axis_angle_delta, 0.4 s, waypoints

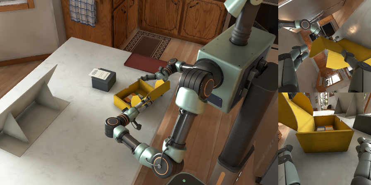R 506 -79 960, 5 97 -23, 100 -5 0, 126, tips 0 -91 135, 12 89 138, -12 89 138. L 354 157 1084, 4 -99 -14, 48 14 -87, 89, tips 0 54 146, 12 -53 147, -12 -53 147. Base. Camera -247 947 2073, 47 -57 -67, -75 -66 4

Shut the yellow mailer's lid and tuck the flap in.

right position: 0.2 2.6 -0.2; rotation: 1.00 -0.04 -0.02 1.4; thumb: 0.0 1.7 1.0; index: 0.0 -1.7 0.9; middle: 0.0 -1.7 0.9
left position: 0.0 0.1 -0.1; rotation: -0.35 -0.94 0.03 0.4; gripper: 9.0; thumb: 0.0 0.0 0.0; index: 0.0 0.0 0.0; middle: 0.0 0.0 0.0
base: 0.0 0.0 0.0
